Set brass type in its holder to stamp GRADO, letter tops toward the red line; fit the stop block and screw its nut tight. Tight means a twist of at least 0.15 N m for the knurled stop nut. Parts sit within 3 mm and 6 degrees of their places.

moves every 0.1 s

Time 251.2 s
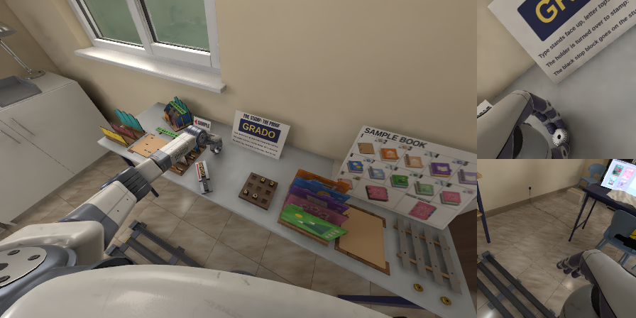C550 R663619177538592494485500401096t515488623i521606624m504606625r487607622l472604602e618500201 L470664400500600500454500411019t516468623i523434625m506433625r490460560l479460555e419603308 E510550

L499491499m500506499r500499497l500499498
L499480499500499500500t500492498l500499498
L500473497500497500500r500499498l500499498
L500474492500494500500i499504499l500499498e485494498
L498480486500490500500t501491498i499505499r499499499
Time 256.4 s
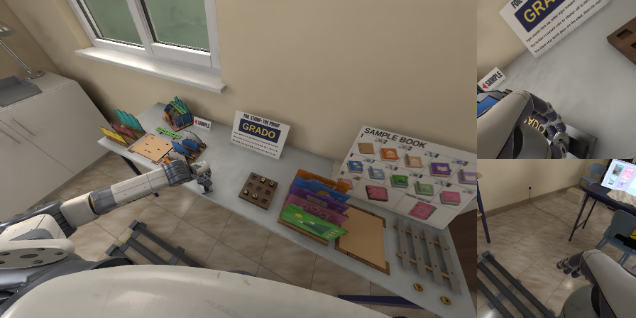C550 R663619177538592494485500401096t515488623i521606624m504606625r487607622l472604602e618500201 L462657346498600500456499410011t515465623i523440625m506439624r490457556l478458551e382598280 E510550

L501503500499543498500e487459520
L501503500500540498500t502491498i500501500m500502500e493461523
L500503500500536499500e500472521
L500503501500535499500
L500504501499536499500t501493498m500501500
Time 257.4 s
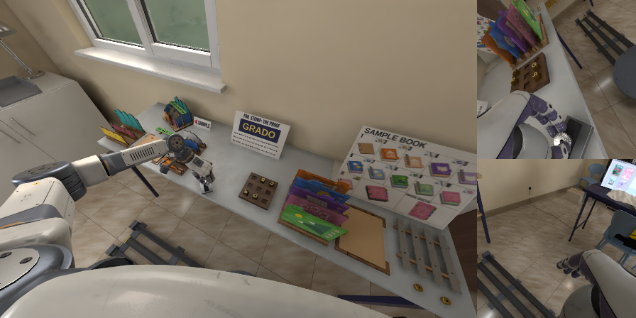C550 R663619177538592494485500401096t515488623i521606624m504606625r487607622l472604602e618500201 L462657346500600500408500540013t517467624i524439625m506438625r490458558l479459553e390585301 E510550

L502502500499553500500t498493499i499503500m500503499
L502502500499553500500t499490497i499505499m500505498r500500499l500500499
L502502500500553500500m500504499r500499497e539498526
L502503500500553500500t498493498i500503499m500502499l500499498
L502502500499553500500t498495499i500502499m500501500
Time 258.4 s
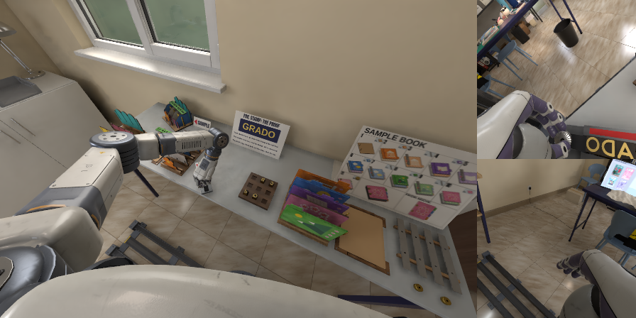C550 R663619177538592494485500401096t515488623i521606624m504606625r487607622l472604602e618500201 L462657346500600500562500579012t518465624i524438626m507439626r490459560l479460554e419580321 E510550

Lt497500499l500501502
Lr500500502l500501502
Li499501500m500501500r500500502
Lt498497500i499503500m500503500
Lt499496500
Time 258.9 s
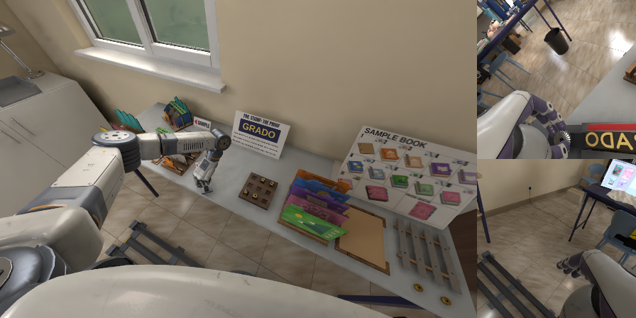C550 R663619177538592494485500401096t515488623i521606624m504606625r487607622l472604602e618500201 L462657346500600500567500574013t517466624i524437625m507438625r490459563l479461557e420579321 E510550

Lt499500500i500500499m499500500r500500501l500500501
Lt498507500i500496500m500495500r500500502l500500502
L500502500t498510500i500494500m500493500
L499501500500497500500t498510501i500494501m500494500r500500502
L498500501500487500500t499508500i500496500l501500501
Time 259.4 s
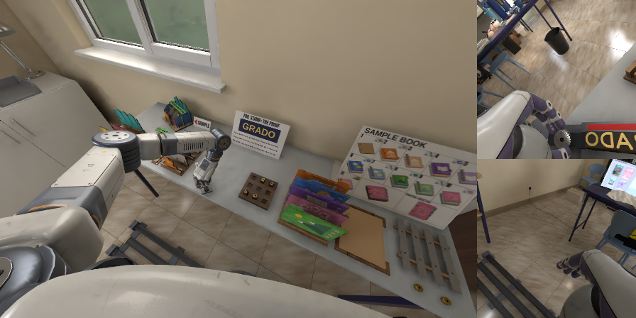C550 R663619177538592494485500401096t515488623i521606624m504606625r487607622l472604602e618500201 L462657346500600500566500575026t515473624i524432626m506432625r490459565l478461559e420580321 E510550

L499500501500475500500t500503500i500499500
L499500500500462500500t500501500e489502495
L500500500500452500500t500499500
L500500500500449500500
L500500500500448500500t500499500
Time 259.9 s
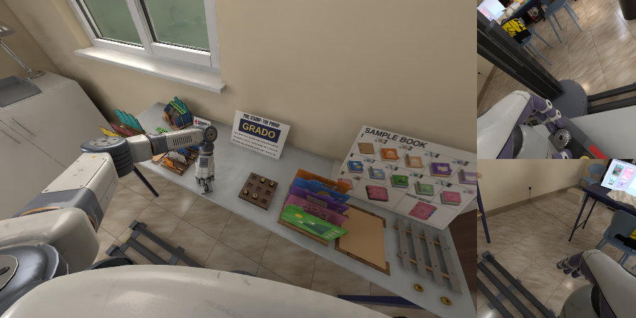C550 R663619177538592494485500401096t515488623i521606624m504606625r487607622l472604602e618500201 L461657346499600500499500600030t515476624i524431626m506431625r490459566l479461560e413582317 E510550

L499500500500448500500e466503481
L499500500501448499500
L500500500501448499500
L500499500500448499500e461496472
L500499500500447500500
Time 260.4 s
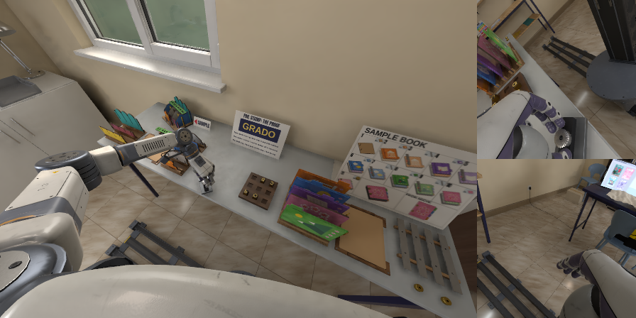C550 R663619177538592494485500401096t515488623i521606624m504606625r487607622l472604602e618500201 L461657346499600499416500555029t515475624i524431626m506431625r490459566l479461560e394583305 E510550

L500500499501449500500
L500500499501453499500
L500500499501456499500
L500500499501461500500
L501500499501465500500
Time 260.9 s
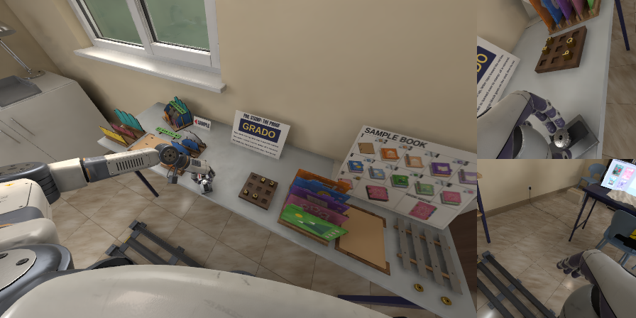C550 R663619177538592494485500401096t515488623i521606624m504606625r487607622l472604602e618500201 L461657346499600499404499472029t515475624i524431626m506431625r490459566l479461560e380578293 E510550

L502499499501468499500e493506486
L502500499500467499500e496521480
L501500499500464500500e500531478
L500500500500462501500e506539478
L500500501501458501500
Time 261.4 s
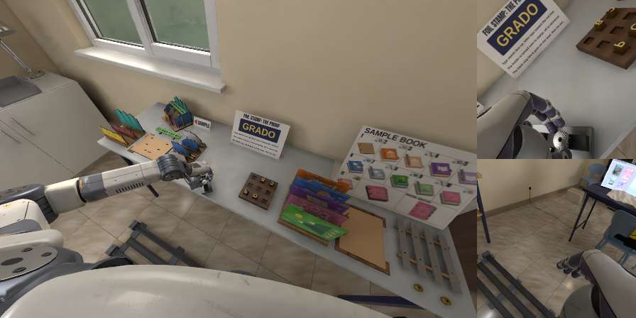C550 R663619177538592494485500401096t515488623i521606624m504606625r487607622l472604602e618500201 L462657346500600499440499420029t515475624i524431626m506431625r490459566l479461560e379590283 E510550

L500500501501452500500
L500500501501448500500
L500500500500447501500
L501500500500447501500
L501501500499448501500
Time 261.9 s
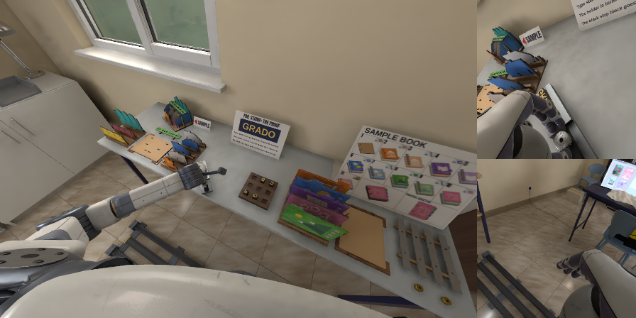C550 R663619177538592494485500401096t515488623i521606624m504606625r487607622l472604602e618500201 L461657346501600500530500405029t515475624i524431626m506431625r490459566l479461560e395611281 E510550

L501501499499455502500
L501500499499466502500
L501501499499480501500
Lt500498500i500503500m500503500
L500501500t500495500i500506500m500505500
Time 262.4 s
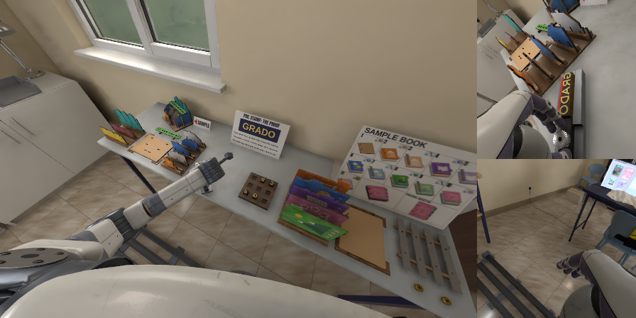C550 R663619177538592494485500401096t515488623i521606624m504606625r487607622l472604602e618500201 L461657346500600500574500433029t515475624i524432626m506431625r490459566l479461560e411620283 E510550

L501501500500502501500m500505500
L501501500500504500500t500496500i500505500m500505500
L500500500500505500500t500498499i500501499m500501499
L500500500500511500500t501494498i499503498m500502498r500500498l500500498
L500500500500520500500t501490497i499504498m500504498r500500497
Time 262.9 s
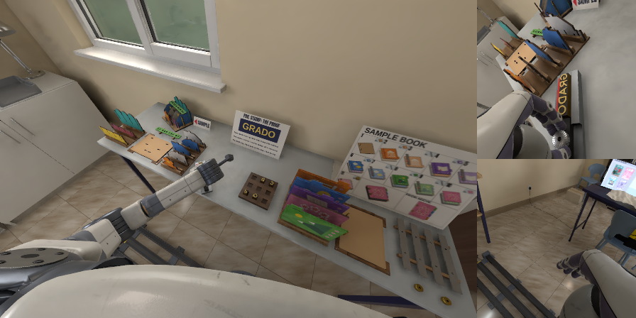C550 R663619177538592494485500401096t515488623i521606624m504606625r487607622l472604602e618500201 L461657346500600500567500426020t515472624i524437625m506436625r490459566l479461559e408619283 E510550

L500500500500532500500l501500497e466480496
L499500500500543500500r500500497l501500497
L499500500500549499500t499491498r500500497
L499500500500551499500r500500497l500500498
L499500500500551499500r500500497l500500498
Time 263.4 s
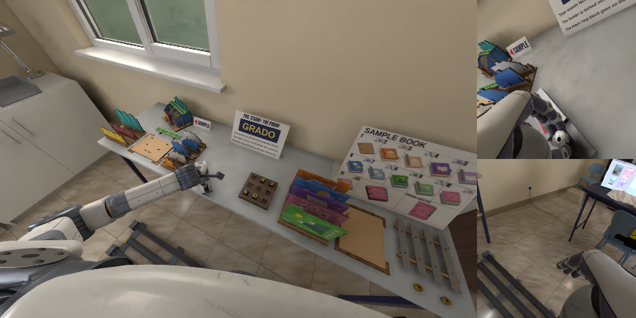C550 R663619177538592494485500401096t515488623i521606624m504606625r487607622l472604602e618500201 L462658346499600500494500400018t517471624i524438625m506437625r490460561l479461555e388605280 E510550

L499500500500550499500t498491498l500500498
L499500500500546499500r500499497l500499498e480463509
L499500501500540499500
L499500502500537499500
L499500502500536499500t498491497r499499498l500499499
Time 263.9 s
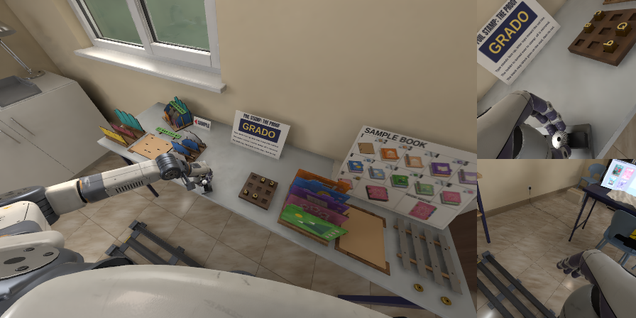C550 R663619177538592494485500401096t515488623i521606624m504606625r487607622l472604602e618500201 L462657346499600500423499437019t516471624i524438625m506436625r490459558l479460552e378588285 E510550

L499500502500535500500
L499500502500535500500
L500499502499539499500r500499499l500499499
L500499502499542499500
L500500502500546499500
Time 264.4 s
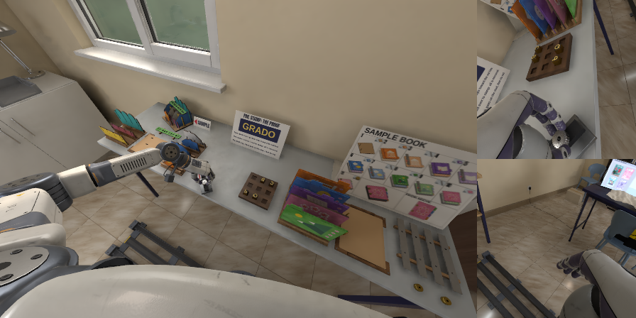C550 R663619177538592494485500401096t515488623i521606624m504606625r487607622l472604602e618500201 L461657346499600500400499502018t516470624i524437625m506436625r490458556l478458551e384587293 E510550

L501500502500550500500e531506530
L501499502500550500500t497492498
L501499502499552500500
L502499502499552500500
L502499501500551500500e537492530
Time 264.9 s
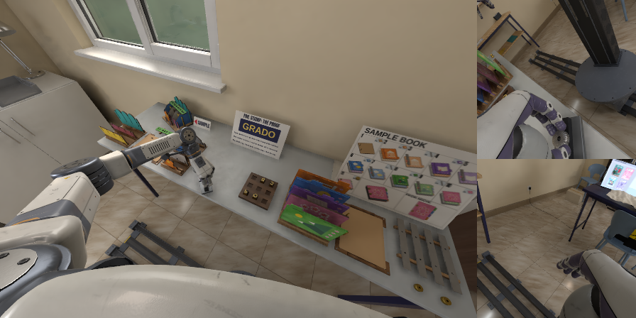C550 R663619177538592494485500401096t515488623i521606624m504606625r487607622l472604602e618500201 L461658346500600500443500582019t516470624i524437625m506436625r490457556l478458551e402590308 E510550

L502499501500551500500
L502499501500551501500
L502499501500552501500
L502499500500551501500e524486517
L502499500499544501500e518482515
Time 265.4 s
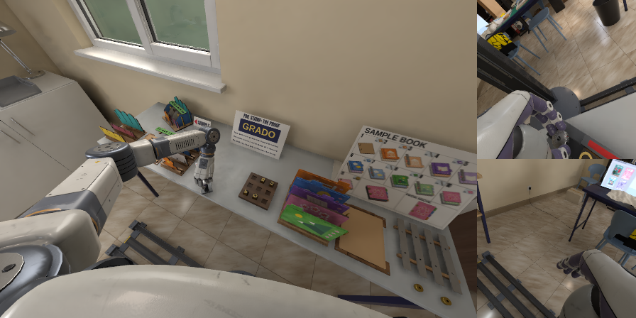C550 R663619177538592494485500401096t515488623i521606624m504606625r487607622l472604602e618500201 L461658346501600500533499594019t516470624i524437625m506436625r490457556l478458551e416584318 E510550

L502499500499534501500e513485511
L502499500500520500500
L502499499500508500500t496492498m500505498
hold
hold
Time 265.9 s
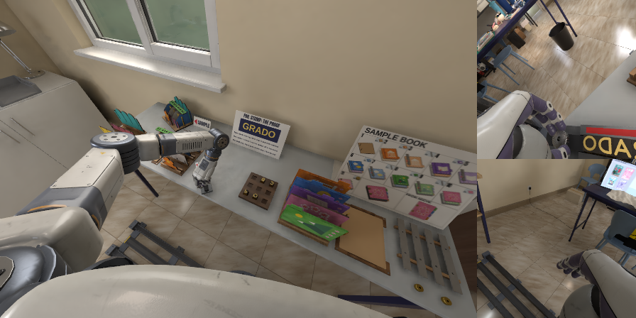C550 R663619177538592494485500401096t515488623i521606624m504606625r487607622l472604602e618500201 L461657346500600500562500578019t515470624i524437625m506436625r490457556l478458551e419580321 E510550

Lt498492498i500503500
L502499499500499500500t499497499i500501500m500502499
L501498499t500501500i500499500m500499500
L501498499500499500500t500503500i500497500m500498500
L501498499500490500500t500503500i500497500m500497500
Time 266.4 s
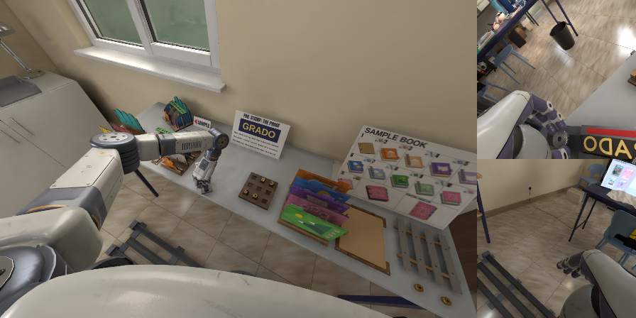C550 R663619177538592494485500401096t515488623i521606624m504606625r487607622l472604602e618500201 L461657346500600500561500579022t515472624i524436625m506434625r490457556l478458551e419580321 E510550

L501499500500478500500e497500499
L500500500500465500500i500498500m500498500r500500501l500500501
L500500500500454500500t500501500r500500503l500502504
L499501500499449500500r500501504l500501503
L499500500500448500500i500499500r500503504l501503503e472505485
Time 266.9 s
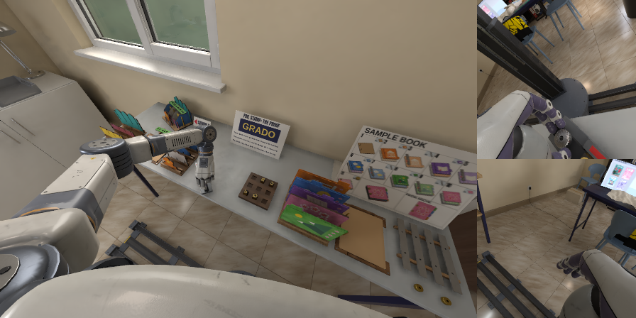C550 R663619177538592494485500401096t515488623i521606624m504606625r487607622l472604602e618500201 L461657346500600500496500600027t515474624i524433625m506432625r490458559l478460554e412583317 E510550

L500499500500450500500r500502505l501502503
L500499500500449499500i499499500r500501505l501501503
L499500500501449499500r500500504e461500474
L499500500501449500500i500499500l501500502
L500500500500448500500r500500502l500500502
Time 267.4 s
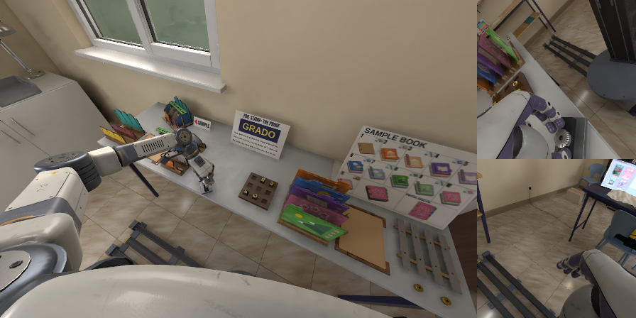C550 R663619177538592494485500401096t515488623i521606624m504606625r487607622l472604602e618500201 L461657346499600500416499554028t515474624i523432625m506432625r490460565l479461557e393583305 E510550

L500500499501450499500e467491472
L500499499501454499500l500500501
L500499499501458500500
L500500500501462500500
L501500499501465499500
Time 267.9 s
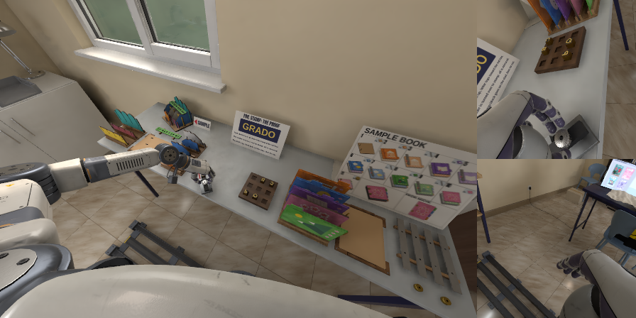C550 R663619177538592494485500401096t515488623i521606624m504606625r487607622l472604602e618500201 L461657346499600499404499473028t515474624i524431625m506432625r490460566l479461559e380579293 E510550

L501500499500467499500e492507485
L501500499500467500500e496521481
L501500499500463500500e500532477
L501500500501461500500e507541476
L500500501501456501500
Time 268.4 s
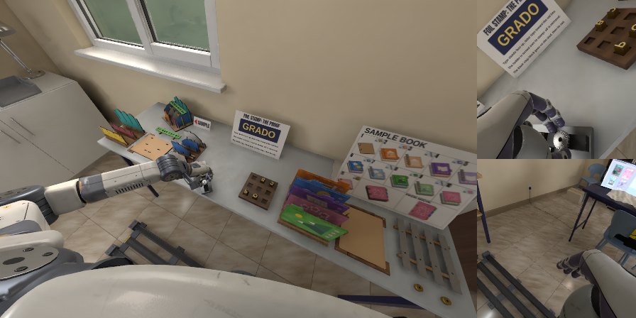C550 R663619177538592494485500401096t515488623i521606624m504606625r487607622l472604602e618500201 L462657346500600499441499419028t515474624i524431625m506432625r490460566l479461559e379591283 E510550

L499500501500451501500e522542489
L500500501500449501500
L500501500500449501500
L500500501500449501500
L501501500500448501500
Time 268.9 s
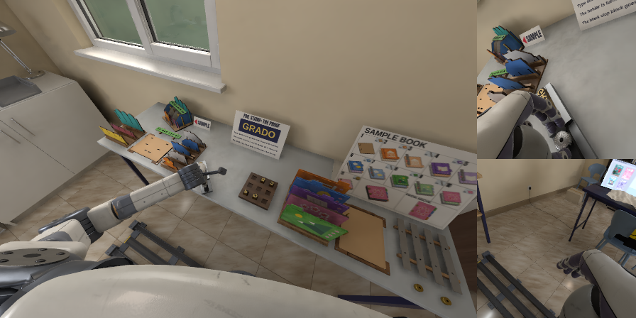C550 R663619177538592494485500401096t515488623i521606624m504606625r487607622l472604602e618500201 L461657346501600500530500405028t515475624i524431625m506432625r490460566l479461559e396612280 E510550

L501501499499455502500e547527510
L501500499499467502500
L501500500499480501500
L501502499t500499500i500502500m500502500
L500502499t500496500i500505500m500505500
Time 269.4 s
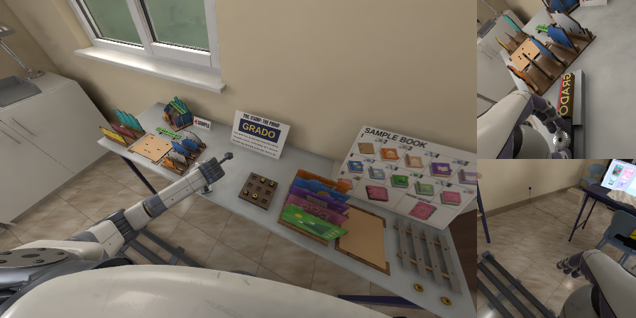C550 R663619177538592494485500401096t515488623i521606624m504606625r487607622l472604602e618500201 L461657346501600500574500433028t515475624i524431625m506432625r490460566l479461559e411621283 E510550

L500501500500502501500
L500500500500504501500t500496500i500505500m500505500
L500500500500505500500t500499500i499500500m500501500
L500501500500511500500t501495499i499501500m500502499r500500499l500499499
L500500500500520500500t501490498i499503499m500503498r500500497l501499498
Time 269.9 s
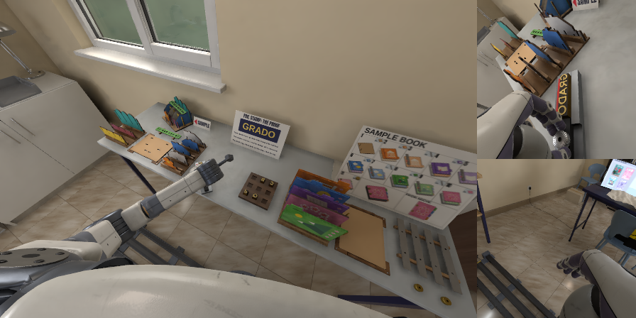C550 R663619177538592494485500401096t515488623i521606624m504606625r487607622l472604602e618500201 L461657346500600500567500426021t515472624i523436625m506436625r490460566l479461559e409620282 E510550

L500500500500532500500t501490497m500504498l501500497e465481496
L500500500499543499500t500489497i500505498m500506498r500500497l501500497
L499500500499550499500r500500497
L499500500500552499500i500504499r500500497l500500498
L500500500500552499500r500500497l500500498e462457499
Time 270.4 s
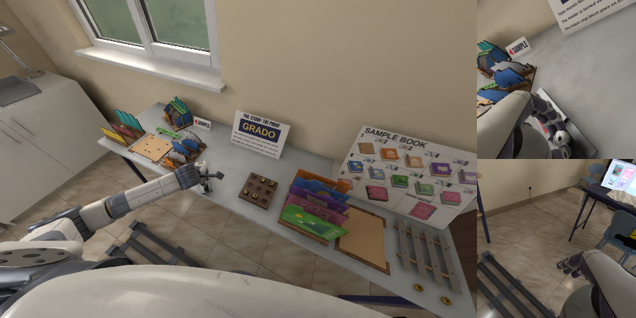C550 R663619177538592494485500401096t515488623i521606624m504606625r487607622l472604602e618500201 L461657346499600499494499400018t516471624i524438625m507437625r490460561l479461555e388605280 E510550

L500500500500552499500t499489497r500500497l500499498
L500500500500547499500e480461510
L500500500500542498500r500499498l500499498e487461518
L500500500500539498500e494463522
L499499501500536499500e500472521
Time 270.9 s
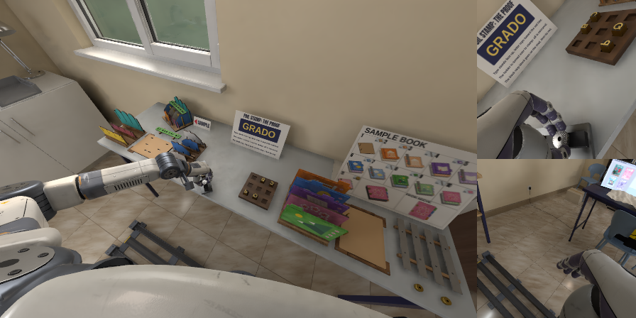C550 R663619177538592494485500401096t515488623i521606624m504606625r487607622l472604602e618500201 L462657346499600500420499439018t516471624i524438625m507437625r490460558l479459552e378584287 E510550

L499500501500534500500r499499499l500499499
L499500501500534500500
L500500501499538500500
L500500501499542499500t498490498r500499499
L500499501499546499500
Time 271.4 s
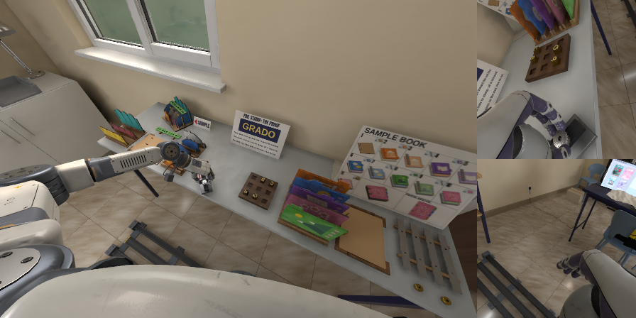C550 R663619177538592494485500401096t515488623i521606624m504606625r487607622l472604602e618500201 L461657346500600500400500504018t516470624i524437625m507437625r490459557l478458551e384583296 E510550

L501499501500549500500e530508527
L501500501500552500500
L501500501500552500500
L501500500500552501500e539500529
L501500500500552501500
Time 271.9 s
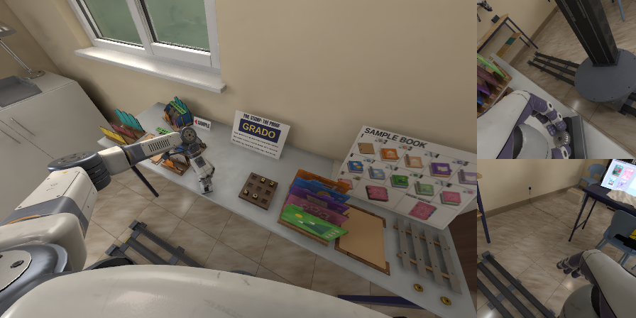C550 R663619177538592494485500401096t515488623i521606624m504606625r487607622l472604602e618500201 L461658346501600501445500584018t516470624i524437625m507437625r490458556l478458551e401585310 E510550

L501500501499552501500
L501499500499552501500
L501499500500552501500e528493516
L501500500500552501500
L501499500500545502500e517488511
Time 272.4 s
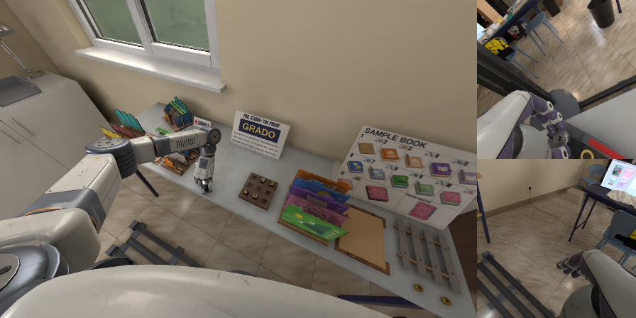C550 R663619177538592494485500401096t515488623i521606624m504606625r487607622l472604602e618500201 L461658346501600499538500593018t516470624i524437625m507437625r490458556l478458551e417583319 E510550

L501499500500535502500e512485510
L501500500500522501500
hold
L500499500500502500500
hold
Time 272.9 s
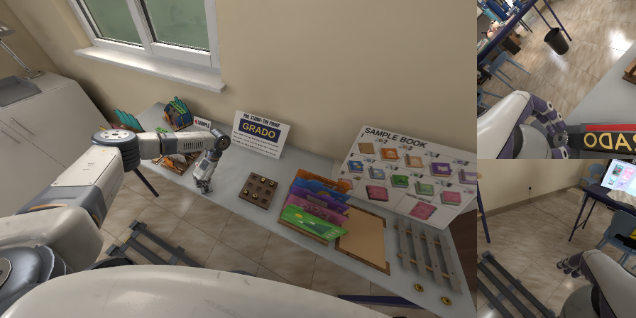C550 R663619177538592494485500401096t515488623i521606624m504606625r487607622l472604602e618500201 L461657346500600499567500574018t516470624i524437625m507437625r490458556l478458551e420579322 E510550

Lt498491497r500499499
Lt499496499i499502500m500503499r500499500
L500500499501499500500t500501500i500499500m500499500r500501500
L500499500t500502500i500498500m500498500r500501500
L500498500500500500500t500504500i500496500m500496500
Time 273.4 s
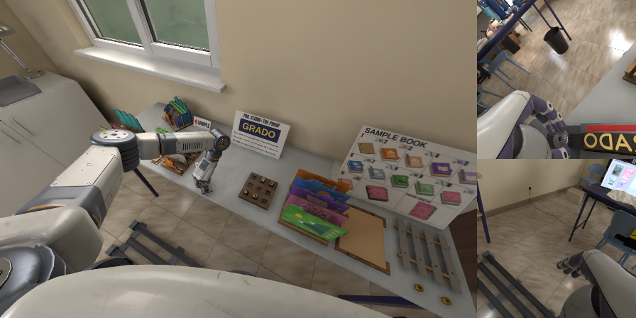C550 R663619177538592494485500401096t515488623i521606624m504606625r487607622l472604602e618500201 L461657346500600500567500575021t516472624i524436625m507435626r490458556l478458551e419579321 E510550

L500498500500494500500i500496500m500496500
L500500500500483500500r500500501l500500501
L500501500500469500500r500501502l500500503e495504497
L500500500500457500500i500499500r500501506l500501503
L499500500500450500500r500501504l501502505
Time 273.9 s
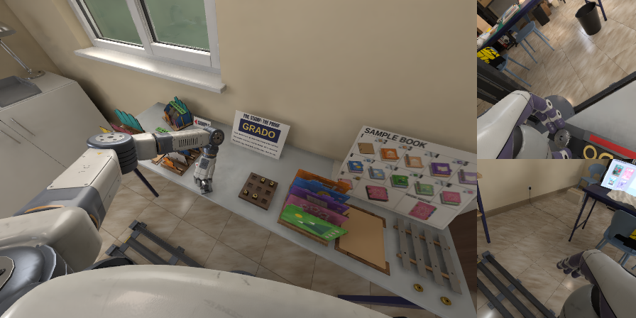C550 R663619177538592494485500401096t515488623i521606624m504606625r487607622l472604602e618500201 L461657346500600500538500592028t515475624i524432625m507431626r490459558l478459553e416580320 E510550

L499501499499448500500r500500503l500501503
L500500500500448500500r500500502l500500503e470503484
L500500500500448500500r500500502l500500502
L499499500500448499500r500500502
L499500500501448499500r500500502e459498472
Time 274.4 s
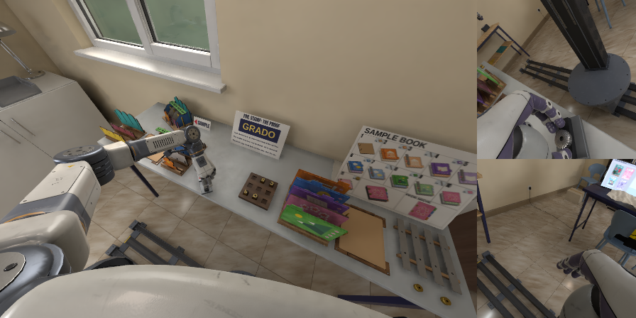C550 R663619177538592494485500401096t515488623i521606624m504606625r487607622l472604602e618500201 L461657346499600499437500578029t515475624i524431625m507431626r490460563l478460558e400583310 E510550

L499500500501448500500r500500502l500500501
L500500499500448500500r500500502
L500499499501452499500e469490473
L500499499501456499500
L500500500501459500500l501501501
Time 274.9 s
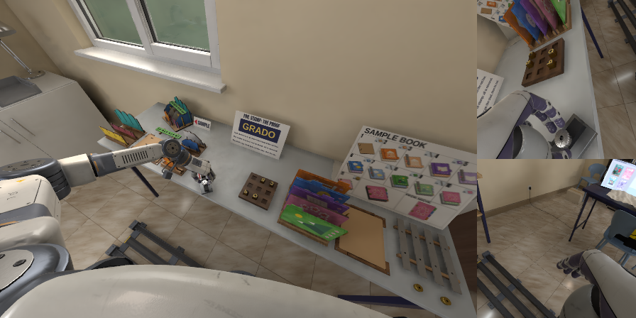C550 R663619177538592494485500401096t515488623i521606624m504606625r487607622l472604602e618500201 L461657346499600499400499496029t515475624i524431625m507431626r490460566l478460559e383579296 E510550

L501501499501463500500
L501500499501467499500e490501486
L501500498500467499500e492511483
L501500499500466500500e496523480
L501499500500464500500e501533478
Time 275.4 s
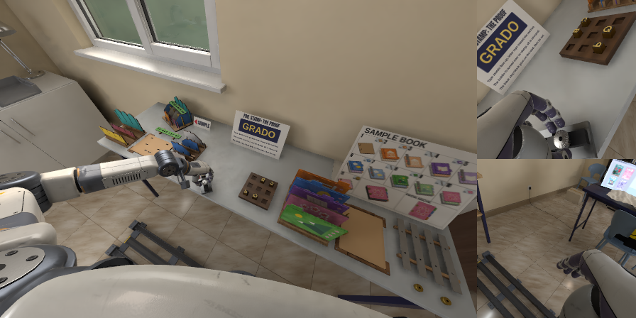C550 R663619177538592494485500401096t515488623i521606624m504606625r487607622l472604602e618500201 L461657346500600499423499436029t515475624i524431625m507431626r490460566l479461560e378582288 E510550

L500500500501462500500e507540478
L500500501501456501500
L500500501500450501500
L500500501500447501500
L500501500500447501500
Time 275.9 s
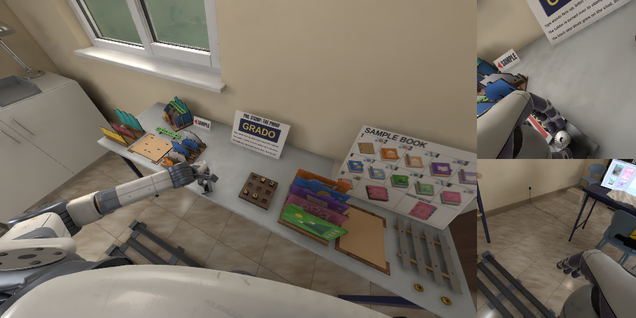C550 R663619177538592494485500401096t515488623i521606624m504606625r487607622l472604602e618500201 L461657346501600499497499400029t515475624i524431625m507431626r490460566l479461560e387603281 E510550

L501500500500447501500
L501501499500450501500
L501501499499459502500
L501501499499470502500e532514508
L501501499499484501500
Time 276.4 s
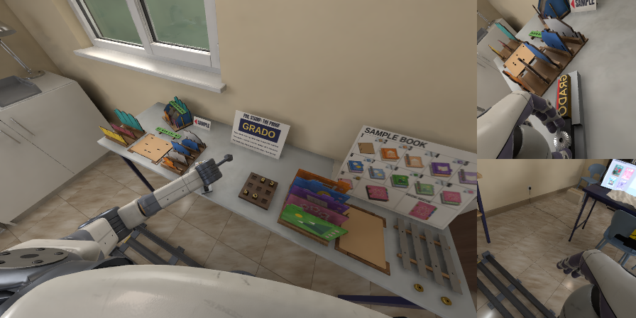C550 R663619177538592494485500401096t515488623i521606624m504606625r487607622l472604602e618500201 L461657346501600500571500430029t515475624i524431625m507431626r490460566l479461560e409619284 E510550

L501503499t500495500i500505500m500506500
hold
L500501500500503500500i500505500m500506500
L500500500500505500500t500498499i499500499m500501499
L500500500500506500500t500494498i499501499m500502498r500500499l500500499
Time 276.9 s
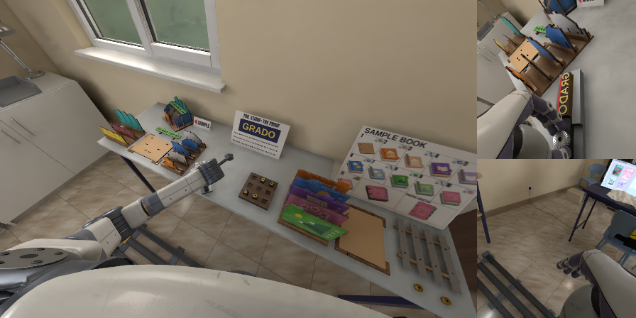C550 R663619177538592494485500401096t515488623i521606624m504606625r487607622l472604602e618500201 L461657346500600500572500430021t515472625i524436625m507436626r490460566l479461560e409619284 E510550

L500500500500513500500t500490497i499503499m499504498r500500497l500500497
L500500500500523500500t500489497i500504499l501500497
L499499500500536500500m500505498r500500497
L499499500500546500500i500504499r500500497l501499497e455469494
L500500501500550500500
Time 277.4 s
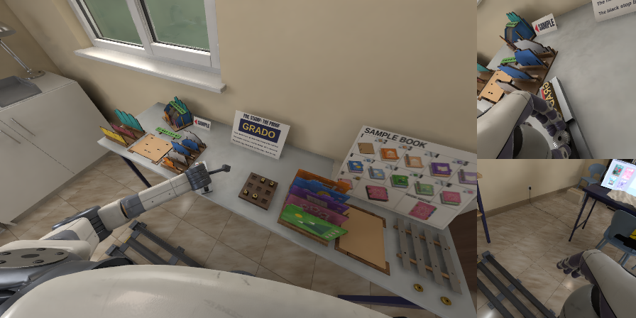C550 R663619177538592494485500401096t515488623i521606624m504606625r487607622l472604602e618500201 L461658346499600500527500404019t516470624i524437625m506437625r490460562l479461556e395611282 E510550

L500499501500552499500r500500497
L500499500500552499500m500504499r500500497l500500498
L500499500500550499500
L500499500500544499500r500499497l500500498e483464510
L500500501500539499500
